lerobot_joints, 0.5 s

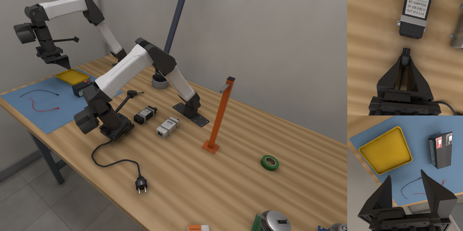R joints 1 28 70 85 89 -3, 398 -295 920, -6 2 -100, -6 100 2, 75. L joints 10 38 84 76 80 20, 354 205 820, -34 -12 -93, -21 98 -5, 22. Camera 658 740 1388, -57 -52 -64, -72 69 8
{"right_j1.pos": 0.7, "right_j2.pos": 28.0, "right_j3.pos": 70.3, "right_j4.pos": 84.8, "right_j5.pos": 89.1, "right_j6.pos": -2.8, "right_grip.pos": 100, "left_j1.pos": 9.7, "left_j2.pos": 37.9, "left_j3.pos": 84.3, "left_j4.pos": 76.3, "left_j5.pos": 80.1, "left_j6.pos": 19.9, "left_grip.pos": 29}

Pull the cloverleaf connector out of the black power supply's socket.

{"right_j1.pos": 0.7, "right_j2.pos": 28.0, "right_j3.pos": 70.3, "right_j4.pos": 84.8, "right_j5.pos": 89.1, "right_j6.pos": -2.8, "right_grip.pos": 100, "left_j1.pos": 9.7, "left_j2.pos": 36.8, "left_j3.pos": 84.3, "left_j4.pos": 74.0, "left_j5.pos": 81.0, "left_j6.pos": 19.8, "left_grip.pos": 16}
